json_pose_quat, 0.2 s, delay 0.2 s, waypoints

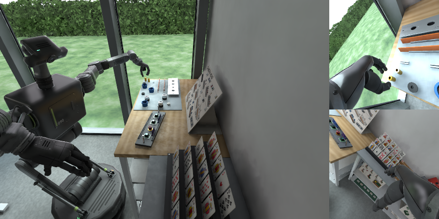R 448 -298 233, 1 0 -100, 88 48 1, 96, tips 15 -12 123, 21 106 124, 4 106 125, -13 107 122, -28 104 102. L 166 823 69, 0 0 -100, -49 -87 0, 34, tips 15 -22 125, 24 -72 125, 6 -71 126, -10 -40 66, -21 -39 59. Base. Camera 837 -506 654, -29 78 -55, 94 33 -3
{"right": {"position": [0.448, -0.298, 0.233], "rotation": [0.002, 0.511, 0.860, 0.003], "gripper": 0.096, "thumb": [0.015, -0.012, 0.123], "index": [0.021, 0.106, 0.124], "middle": [0.004, 0.106, 0.125], "ring": [-0.013, 0.107, 0.122], "little": [-0.028, 0.104, 0.102]}, "left": {"position": [0.166, 0.823, 0.069], "rotation": [0.000, 0.967, -0.254, 0.001], "gripper": 0.034, "thumb": [0.015, -0.022, 0.125], "index": [0.024, -0.072, 0.125], "middle": [0.006, -0.071, 0.126], "ring": [-0.010, -0.040, 0.066], "little": [-0.021, -0.039, 0.059]}, "base": [0.000, 0.000, 0.000]}

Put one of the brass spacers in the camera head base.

{"right": {"position": [0.448, -0.299, 0.233], "rotation": [0.001, 0.510, 0.860, 0.002]}, "left": {"position": [0.167, 0.822, 0.059], "rotation": [0.001, 0.967, -0.254, 0.000], "thumb": [0.015, -0.023, 0.124], "little": [-0.022, -0.039, 0.059]}}
